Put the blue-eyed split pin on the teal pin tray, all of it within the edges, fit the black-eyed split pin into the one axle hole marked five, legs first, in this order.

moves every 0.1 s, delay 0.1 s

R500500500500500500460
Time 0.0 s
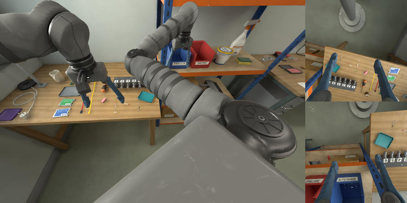C551 R540593403500600500401500484124e486552344 L451584321500600500401500484124e389520265

R496504496499508500460
R490509489498520501460
R485514482496530501500
R483516479495534502500
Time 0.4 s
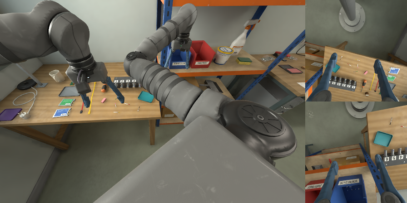C551 R537596400499600498400500504108e484556342 L451584321500600500401500484124e389520265

R483516480495535502460
R483516481495536502460e490510488
R482516484495536502460e490507488
R480517486495536502462e490504489
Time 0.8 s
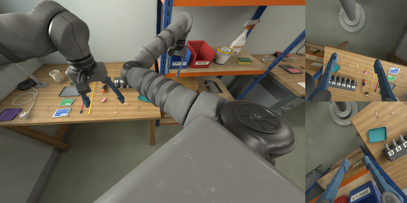C551 R531602393495600494412499547029e480561338 L451584321500600500401500484124e389520265

R479517490494534506500e493499493
R477518493493531511500e498489499
R476517497493527518500e503477507
R475517500493524523500e509469512
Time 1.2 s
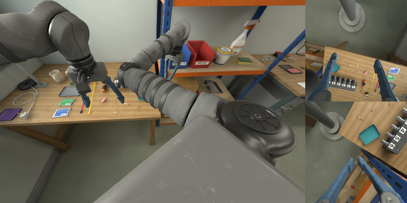C551 R523608390480598490437495578012e479559337 L451584321500600500401500484124e389520265

R473517503493523526500e514466516
R472517506493522527500e518468518
R471517509493522527500e521475519
R471517511493522528500e521489518
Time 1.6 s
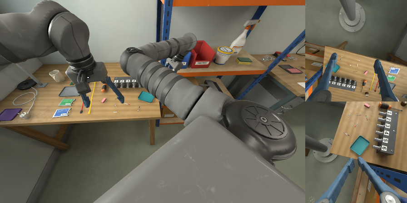C551 R513614392448585492465487593012e484548343 L451584321500600500401500484124e389520265

R471517512494523528500e520497517
R472517513494523527500e518503514
R473516512494523527500
R474516512494522527500e514513510
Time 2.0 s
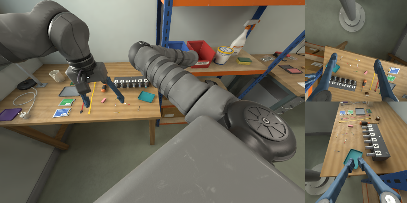C551 R503621396421562504496488599012e491548349 L451584321500600500401500484124e389520265

R477515511494520525500e512514509
R480513510495518521500e508515505
R485510508496514516500
R489507505497510511500
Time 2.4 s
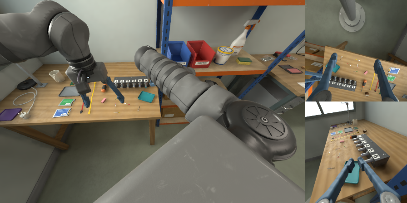C551 R495626400410539520521498598012e494553351 L451584321500600500401500484124e389520265

R494504503
R498502501500502503500
R500501500500501501500
R500500500
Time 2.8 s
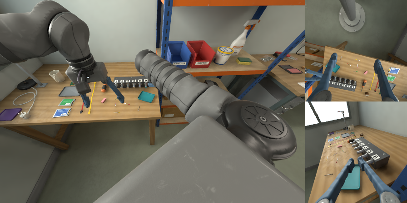C551 R494627401409534524525500597012e494555351 L451584321500600500401500484124e389520265

hold
hold
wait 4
L501500500
L503501500500499498500
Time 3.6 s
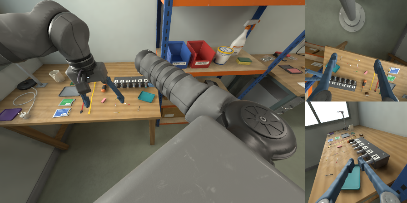C551 R494626400409534524526500597012e494556351 L451584321500600500401500484124e389520265

L506503501499498496500
L509504501499497493500
L512505502499495491500e495512501
L515506502498494489500e494515500
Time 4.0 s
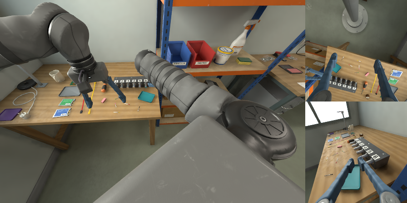C551 R494626401409534524526500597012e494555351 L454585321507600499402507480124e387524265

L519505502498492486500e493518500
L522505503497491484500e492524500
L524504504496490481500e491528500
L526504505495488479500e490532499
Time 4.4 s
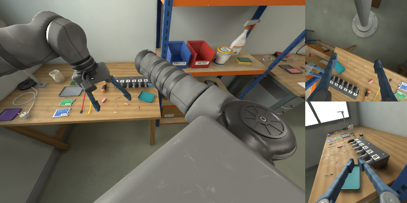C551 R494626400409534524526500597012e494555351 L461587322526597497408524470124e385531266

L527501507494485477500e489535498
L528499508492483475500e489539496
L527495510491482473500e490542495
L525493513489480471500e490545493
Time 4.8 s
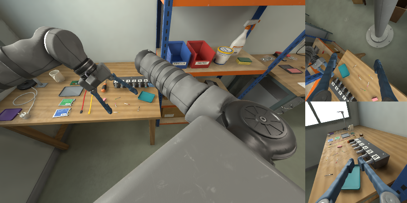C551 R494626401409534524526500597012e494556351 L471587325553584497426545450124e382544265

L522489516487478469500e491548490
L518486520484476467500e492551488
L511484524482474465500e493554485
L502483529479472464500e494556481
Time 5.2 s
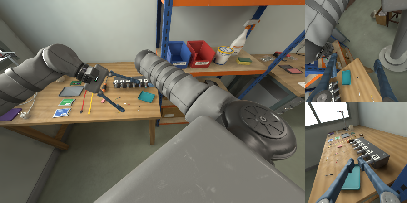C551 R494626401409534524526500597012e494555351 L478583330579562502459555427124e379556263

L492483533476471462500e496557478
L481486538474470460500e499558474
L469490542469469457500e501558471
L462493545463469455500e503554471
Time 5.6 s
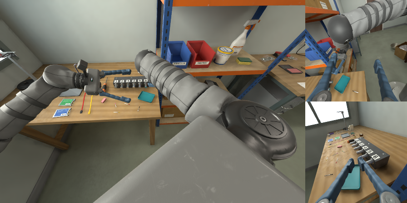C551 R493626400409534524526500597012e494555351 L473577344595518524518530406124e378580253

L467493543458472454500e505540478
L482491538455479457500e504522489
L499490532453486460500e503504501
L511492529452492462500e502492510
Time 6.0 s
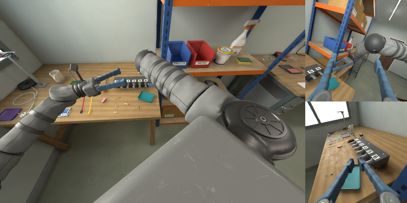C551 R494626401409534524526500597012e494556351 L465574359586490549542462418124e379590249

L519499528451493464500e503486515
L525512528454492468500e505485518
L532529525461490478500e509488520
L538545520471488491500e513492522
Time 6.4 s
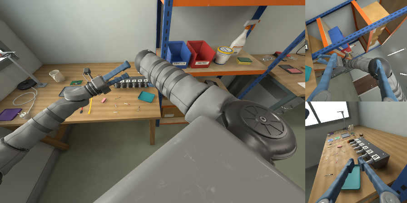C551 R494626401409534524526500597012e494556351 L473577369576489564522412458124e381585255

L539550515479487502500
L533545511481488507500e513487523
L521534509478488507500e509477522
L509526506473489504500e505468520
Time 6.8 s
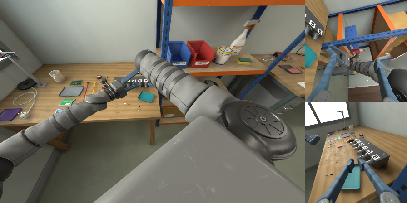C551 R493626401409534524526500597012e494556351 L484592374566509575528405486124e386582262

L501524502470488502500
L496525497468487501500e502461516
L490527493467486499500e502462514
L483528491464483496500e502468511
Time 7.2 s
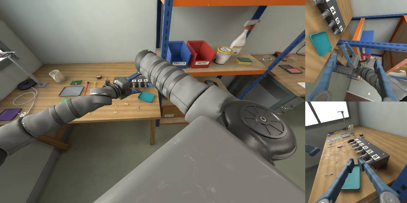C551 R494626401409534524526500597012e494556351 L483601373554538575527408527124e387570268

L473529492461476490500e503476509
L467529494458469484500e505486508
L465528496457463480500e507494507
L467526495459461479500e509501507
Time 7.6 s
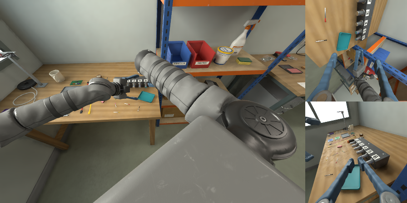C551 R493626401409534524526500597012e494556351 L472611371538565565494431572124e388564270

L472524492462461481500e509505507
L476521488465463482500e510507507
L481519484466465484500e510507507
L484516481468466486500e510507506
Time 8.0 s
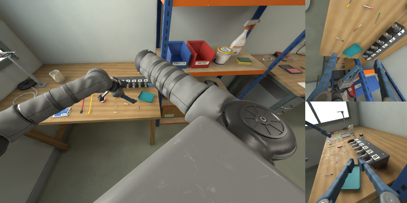C551 R494626401409534524526500597012e494555351 L463619368530583547445475580124e391567272

L488513479469468488500e510507506
L491510478471471490500e510506506
L494507478473474492500e510506507
L495506479476477495500e511506507
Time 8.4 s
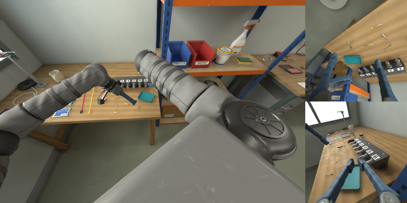C551 R494626401409534524526500597012e494556351 L459623360529592525418510556124e394569274

L497506481479480499500e514506508
L498506483481484502500e516505510
L498506486485488506500e518504511
L498505490488491508500e519504511
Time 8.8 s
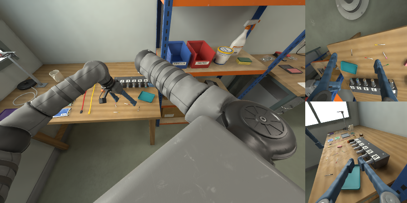C551 R494626401409534524526500597012e494556351 L458625353524597508408520534124e399572277

L498505494492494510500e519503511
L498504497494496511500e519503510
L498503498496498511500e517502509
L498501500498498510500e515502508
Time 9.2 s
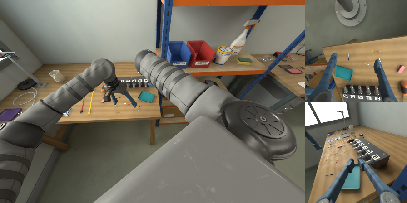C551 R494626400409534524526500597012e494556351 L458627352512599501404511526124e406573281

L498501500499499509500e513501507
L499500501499499507500e511501506
L499500501499499506500e509501504
L499500501500500504500e507501503
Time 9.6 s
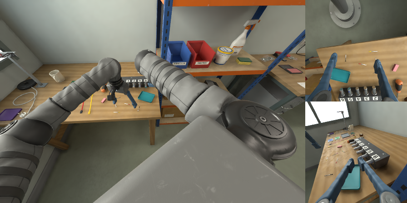C551 R494626401409534524526500597012e494556351 L457627352503600500403503525124e410573283

L500500500500500503500
hold
L500500500
hold
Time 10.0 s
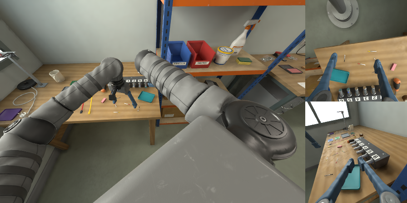C551 R494626401409534524526500597012e494555351 L457627352500600500403500525124e411573283

hold
L512517507500500500460
L524534514500500500460
L533544518500500500460
L534541519
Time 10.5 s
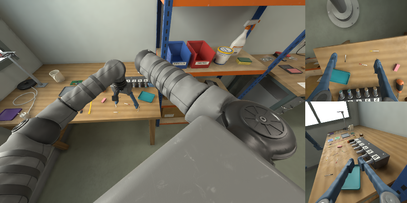C551 R494626401409534524526500597012e494556351 L460632354500600499403500525124e416576285

R500500500 L531532517502500500460
L526524514502500500460
L518515510502500500460
L512509507501500500460
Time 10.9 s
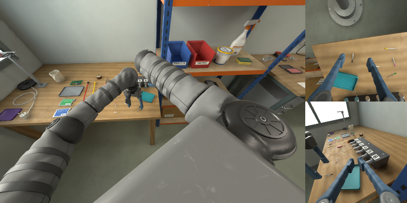C551 R494626401409534524526500597012e494556351 L472645360500600499403501524051e433581288

L506504504
L503502502
hold
hold
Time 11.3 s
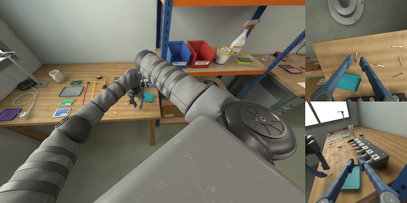C551 R494627401409534524526500597012e494556351 L474647362500600500403500524024e435581288

hold
hold
L500500500
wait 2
L500509499500498500488
L499518499500497500500
L499521499500497500500
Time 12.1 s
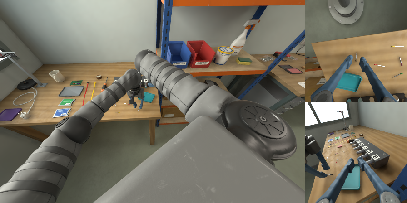C551 R494626401409534524526500597012e494556351 L474649362500600500403500523024e435582288

L500517499
L500510500
L500505500500500500487
L500503500
